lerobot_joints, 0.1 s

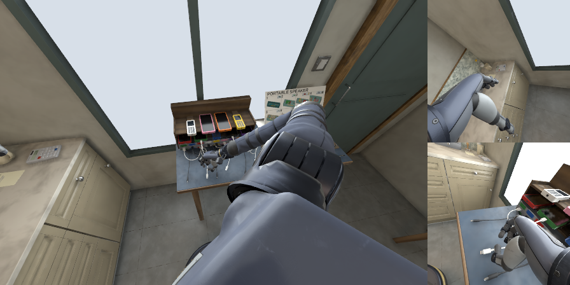R joints 0 75 -52 98 26 -1 63, 379 -363 47, 1 35 -94, 100 8 4, 7, tips 17 31 107, 18 63 108, 6 43 74, -10 40 66, -22 39 60. L joints 84 15 -50 88 45 -108 51, 607 60 520, 0 0 -100, -100 0 0, 96, tips 15 12 123, 21 -106 124, 4 -106 125, -13 -107 122, -28 -104 102. Torso joints 908. Base. Head -53 50. Camera 97 -61 756, 39 -51 -76, -79 -61 0
{"right_j1.pos": 0.2, "right_j2.pos": 75.1, "right_j3.pos": -51.9, "right_j4.pos": 98.5, "right_j5.pos": 26.2, "right_j6.pos": -1.4, "right_j7.pos": 63.4, "right_grip.pos": 7, "right_thumb_x.pos": 17.1, "right_thumb_y.pos": 31.0, "right_thumb_z.pos": 106.5, "right_index_x.pos": 17.7, "right_index_y.pos": 62.9, "right_index_z.pos": 108.1, "right_middle_x.pos": 6.5, "right_middle_y.pos": 43.1, "right_middle_z.pos": 73.8, "right_ring_x.pos": -10.1, "right_ring_y.pos": 40.1, "right_ring_z.pos": 65.7, "right_little_x.pos": -21.7, "right_little_y.pos": 38.9, "right_little_z.pos": 59.7, "left_j1.pos": 84.1, "left_j2.pos": 15.2, "left_j3.pos": -50.4, "left_j4.pos": 88.2, "left_j5.pos": 45.5, "left_j6.pos": -108.0, "left_j7.pos": 50.6, "left_grip.pos": 100, "left_thumb_x.pos": 15.1, "left_thumb_y.pos": 12.0, "left_thumb_z.pos": 123.1, "left_index_x.pos": 21.1, "left_index_y.pos": -105.6, "left_index_z.pos": 124.2, "left_middle_x.pos": 4.0, "left_middle_y.pos": -106.2, "left_middle_z.pos": 125.3, "left_ring_x.pos": -12.6, "left_ring_y.pos": -106.9, "left_ring_z.pos": 121.5, "left_little_x.pos": -28.1, "left_little_y.pos": -104.4, "left_little_z.pos": 102.2, "t1.pos": 908.2, "forward.pos": 0.0, "left.pos": 0.0, "turn_left.pos": 0.0, "pan.pos": -52.6, "tilt.pos": 49.7}

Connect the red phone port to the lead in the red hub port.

{"right_j1.pos": 18.1, "right_j2.pos": 76.7, "right_j3.pos": -72.8, "right_j4.pos": 96.1, "right_j5.pos": 25.5, "right_j6.pos": 4.1, "right_j7.pos": 63.5, "right_grip.pos": 7, "right_thumb_x.pos": 17.1, "right_thumb_y.pos": 31.1, "right_thumb_z.pos": 106.5, "right_index_x.pos": 17.1, "right_index_y.pos": 63.4, "right_index_z.pos": 108.0, "right_middle_x.pos": 6.5, "right_middle_y.pos": 43.2, "right_middle_z.pos": 74.0, "right_ring_x.pos": -10.1, "right_ring_y.pos": 40.1, "right_ring_z.pos": 65.3, "right_little_x.pos": -21.6, "right_little_y.pos": 39.2, "right_little_z.pos": 58.9, "left_j1.pos": 84.1, "left_j2.pos": 15.3, "left_j3.pos": -50.4, "left_j4.pos": 88.2, "left_j5.pos": 45.5, "left_j6.pos": -108.0, "left_j7.pos": 50.6, "left_grip.pos": 100, "left_thumb_x.pos": 15.0, "left_thumb_y.pos": 12.0, "left_thumb_z.pos": 123.1, "left_index_x.pos": 21.1, "left_index_y.pos": -105.6, "left_index_z.pos": 124.2, "left_middle_x.pos": 4.0, "left_middle_y.pos": -106.2, "left_middle_z.pos": 125.3, "left_ring_x.pos": -12.6, "left_ring_y.pos": -106.9, "left_ring_z.pos": 121.5, "left_little_x.pos": -28.2, "left_little_y.pos": -104.4, "left_little_z.pos": 102.2, "t1.pos": 908.2, "forward.pos": 0.1, "left.pos": -0.1, "turn_left.pos": 0.0, "pan.pos": -52.5, "tilt.pos": 49.7}
